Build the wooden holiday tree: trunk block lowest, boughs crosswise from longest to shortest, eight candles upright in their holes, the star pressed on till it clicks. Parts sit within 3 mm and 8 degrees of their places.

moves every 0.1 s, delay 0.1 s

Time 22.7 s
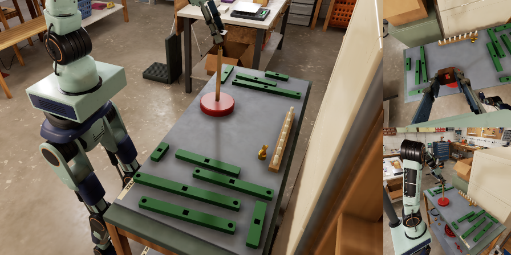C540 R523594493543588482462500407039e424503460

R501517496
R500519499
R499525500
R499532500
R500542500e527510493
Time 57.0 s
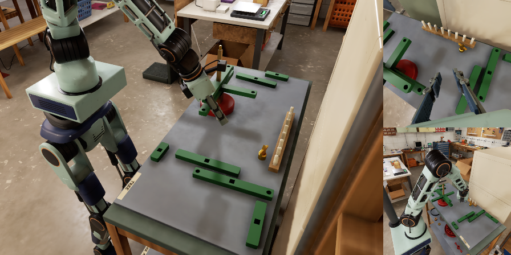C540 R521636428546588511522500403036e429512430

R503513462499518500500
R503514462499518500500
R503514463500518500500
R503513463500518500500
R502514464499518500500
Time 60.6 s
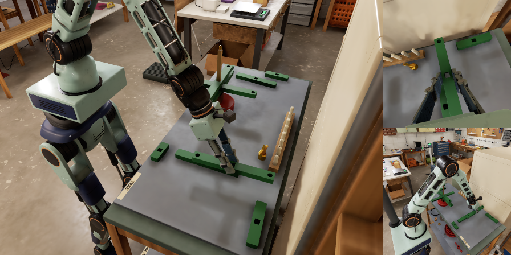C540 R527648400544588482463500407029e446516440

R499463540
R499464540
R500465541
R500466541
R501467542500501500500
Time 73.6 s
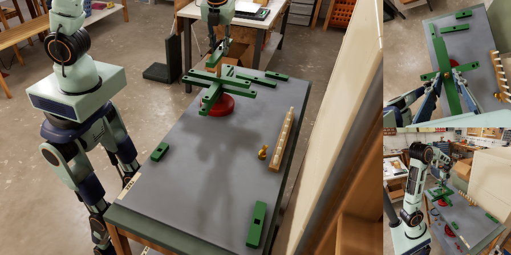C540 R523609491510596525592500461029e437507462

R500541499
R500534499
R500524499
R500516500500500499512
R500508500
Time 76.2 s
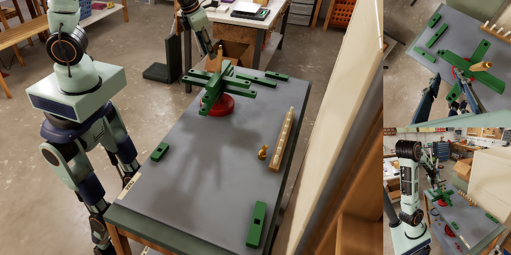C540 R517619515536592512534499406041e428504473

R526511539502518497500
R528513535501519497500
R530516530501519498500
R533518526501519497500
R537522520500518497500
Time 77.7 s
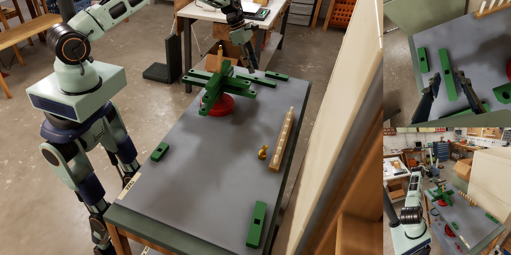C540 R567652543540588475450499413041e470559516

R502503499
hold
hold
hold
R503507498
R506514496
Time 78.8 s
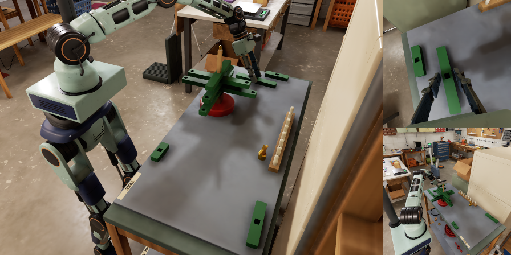C540 R570663541541588475450499413041e473567517

R500503500
hold
R500500500500500500479
hold
hold
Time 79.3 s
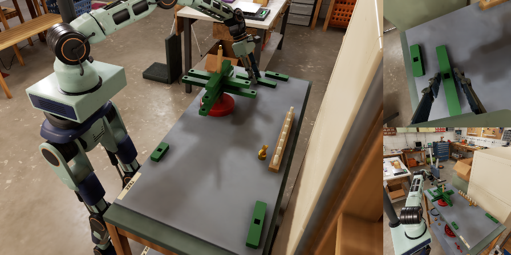C540 R570664541541588475450499413033e473567517

hold
hold
hold
R500498500
R500491500
R499482500
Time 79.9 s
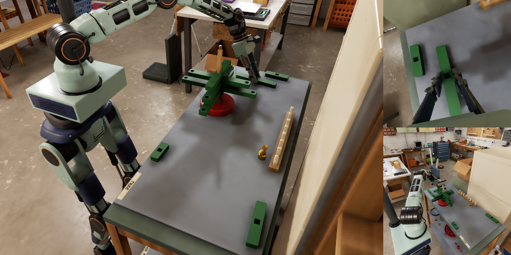C540 R570663541541588475450499413029e473566517

R496472497
R491464492
R486457487500499500500
R481454484
R479452483500499501500
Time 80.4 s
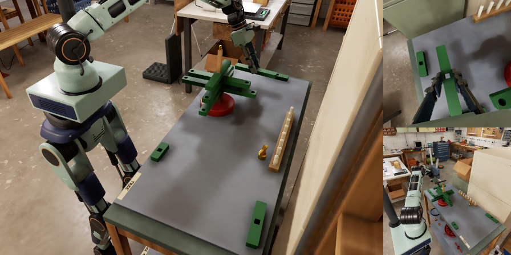C540 R566645537542588477451500413029e465546512

R478453482500498501500
R478454482499498501500
R478455481499498501500
R477455481
R475456478500498501500
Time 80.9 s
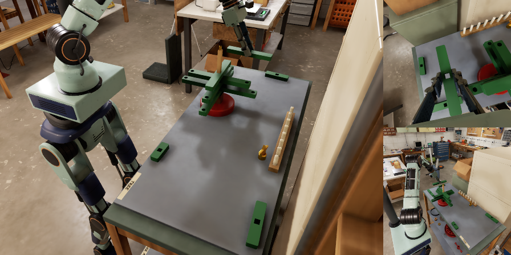C540 R554620527543588478455500411029e451524501

R474460475500498501500
R472463471499498500500
R471468468499498501500
R470474465
R469479461500499501500
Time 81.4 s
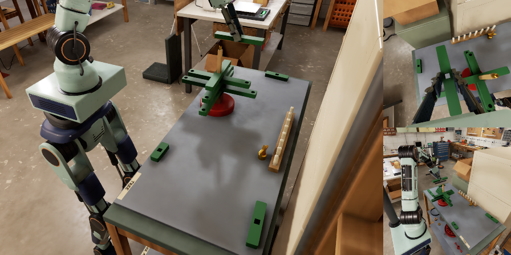C540 R539600513543588481459500409029e433508486

R468484460
R471489464
R477494470499499501500
R486500481
R492504489
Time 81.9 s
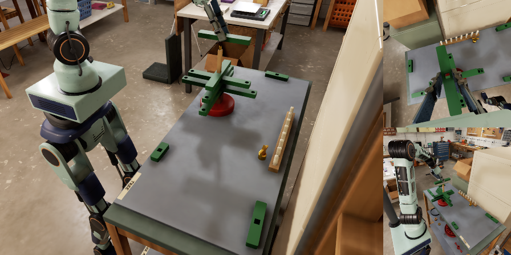C540 R524594494544588482461500408029e417502474

R496505495
hold
hold
hold
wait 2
R501506500
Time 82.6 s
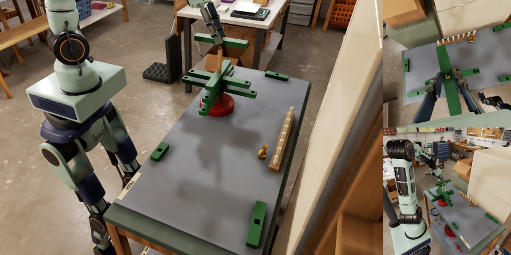C540 R522595492543588481461500408029e417502473

R501512500
R501515500
R500516500
R500518500
R499522500
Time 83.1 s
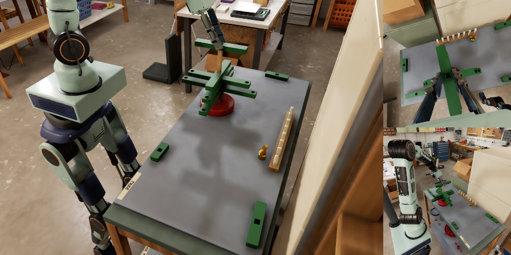C540 R523602492543588481460500408029e420502475

R500529500
R500534500
R500534500
R499530500
R499522500
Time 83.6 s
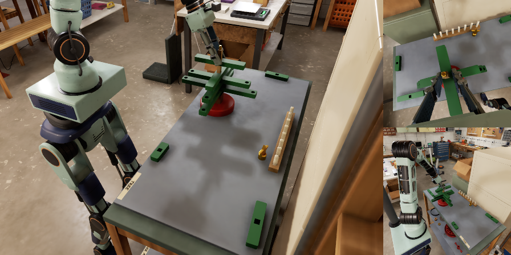C540 R523619492543588481460499408029e428505480

R500514500500500500512
R500506500
hold
hold
hold
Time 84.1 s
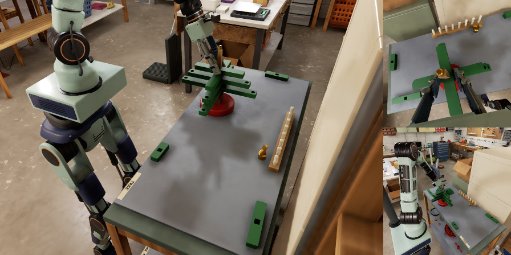C540 R523624492543588481460500408041e430506482

hold
R496491502
R491482504500499500500
R483479507500494500500
R478481511500488500500
R480485513500484500500
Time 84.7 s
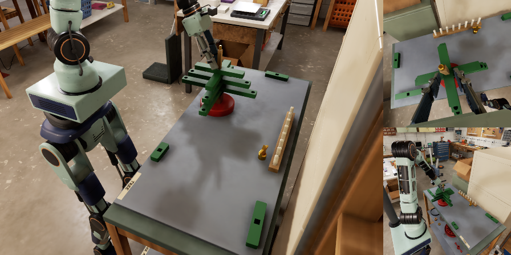C540 R518617494545588484466500406041e420502476

R487489514500483500500
R496492515500482501500
R502493516500481501500
R506494516500482500500
R509494516500482500500
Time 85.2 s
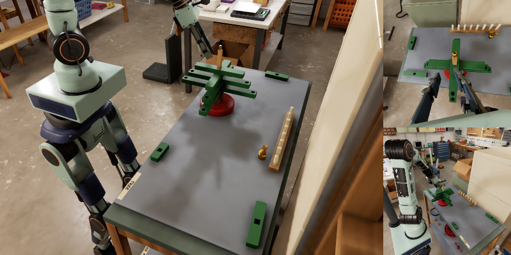C540 R514612502547588499500499400041e415501472

R512494516500482500500
R514495518500481500500
R513498518500481500500
R513501519500481500500
R513506520500481499500
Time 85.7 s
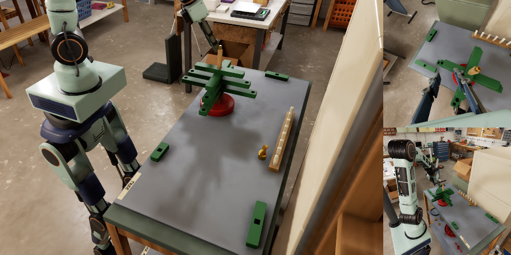C540 R520609512544588515534500406041e421502473

R513511522500481499500
R513517524500482500500
R513521526500482500500e532511506
R513527528501481500500
R512533530501481499500
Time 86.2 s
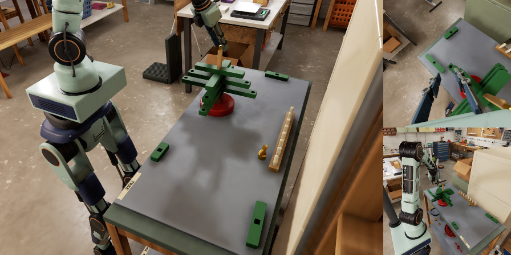C540 R527618525536589529564500423041e437508476

R512539530500482499500
R511542531500482500500
R511543532501483500500
R511542530501484499500
R509538525500486499500
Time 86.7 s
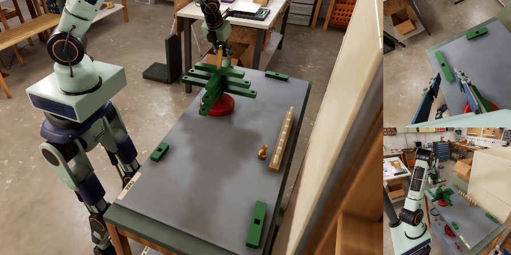C540 R533640542524588540586500448041e462524478

R507532520500490499500
R505524514500493499500
R503515508
R501507503501499500500
R500503501
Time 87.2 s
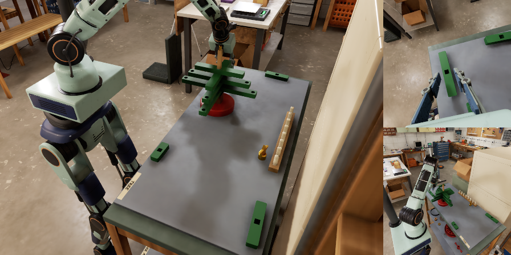C540 R537653550519588543592500461041e471534480

R500501499500500500500
hold
hold
R500500500
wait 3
R501507504
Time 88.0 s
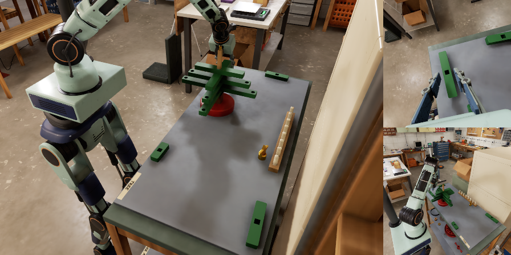C540 R537653550519588543592500461041e471534480

R502515508500499500500
R502520509
R502519507
R501516504500500500500
R500512501
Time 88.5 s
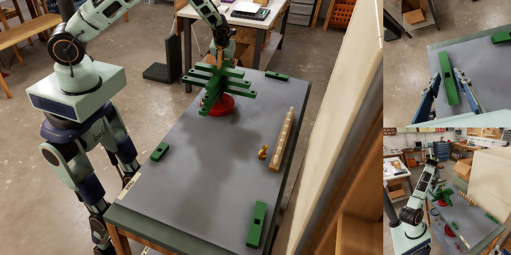C540 R537662554518588543592500462041e475541483

R500507500
hold
hold
R501500500500500500479
hold
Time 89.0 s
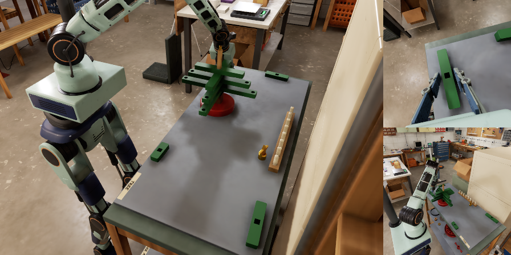C540 R537664554518588543592500462038e476542483

hold
hold
hold
hold
R500498500
R499491500
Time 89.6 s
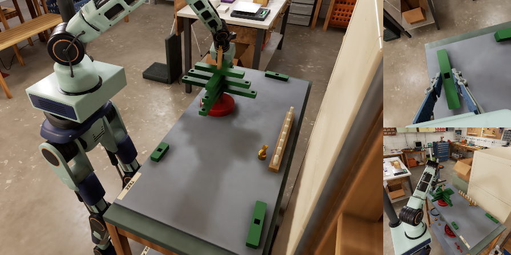C540 R538664554518588543592500462029e476542483

R499483499
R496473494500501500500
R492466488500502500500
R487458483500504500500
R484455479500504501500e467463490
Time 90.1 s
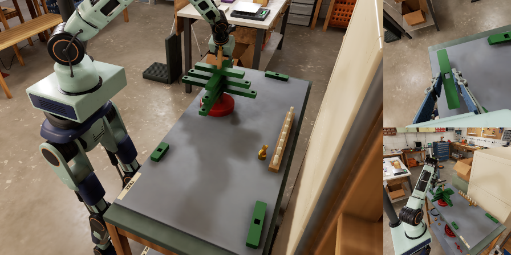C540 R535651550519588543591500460029e467529479

R483454476500504501500e463464488
R483454475500504501500e462467486
R485456474499503501500e462471485
R486456473499502501500e463475485
R488456470e462478485
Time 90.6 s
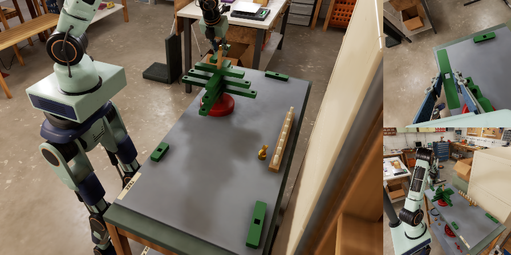C540 R527626537523588541588499453029e447512471

R489457468e464481487
R491458466500499500500
R493459465500498500500
R495462462500497501500
R498465459500496501500
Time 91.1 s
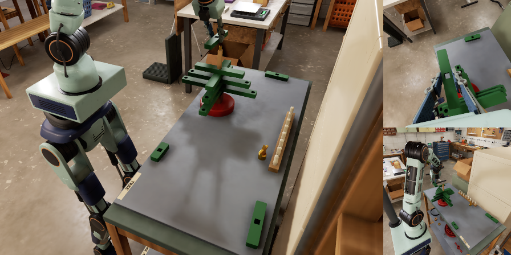C540 R521603519522588541589499454029e428504465

R501472456500496501500
R503479453500496500500
R505490456500496500500
R507500463
R505507476500499501500
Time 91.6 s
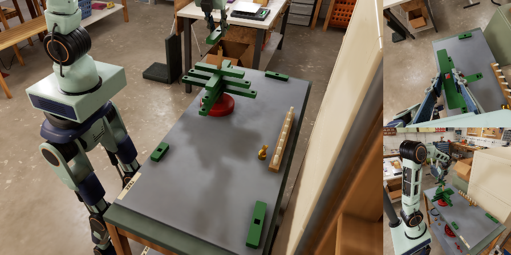C540 R522592495519588543592499460029e426503461

R503510487
R501507495499499500500
hold
hold
hold
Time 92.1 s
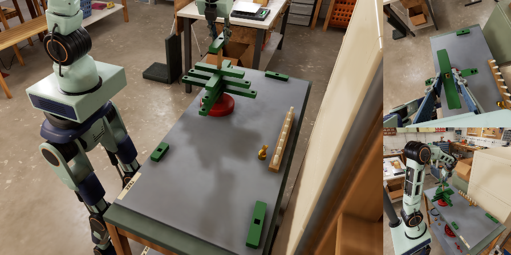C540 R523595490518589543592500461029e428504459

hold
R500506501
R500513502
R500517502
R500518501
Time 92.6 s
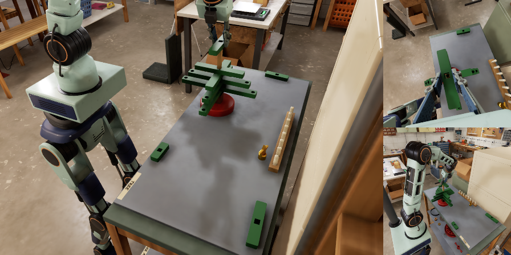C540 R523600491518589543592500461029e429504459

R500522500
R500528500
R500532500
R500532500500501500500
R500525500
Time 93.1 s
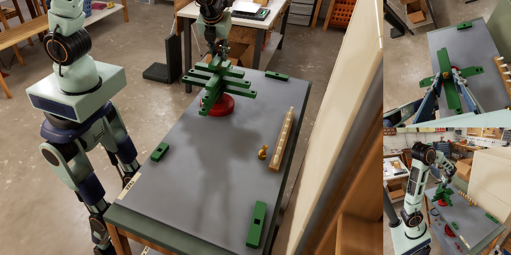C540 R523615491518588543592500461029e436507457

R500517500500500500513
R500508500
hold
hold
hold
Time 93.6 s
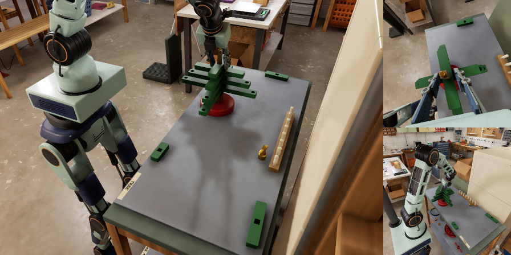C540 R523620491518588543592500461042e438508456

hold
R498491495
R496482489500502500500
R494481478499507500500
R494485469499513500500
R494489464499516501500
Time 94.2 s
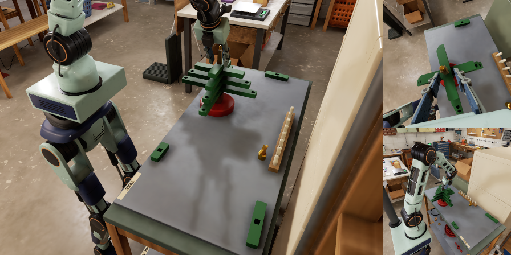C540 R521613484521589541589500454042e430505457

R494491461499518501500
R495493460499519501500
R495495462499518501500
R495496463499518501500
R495496465499519501500
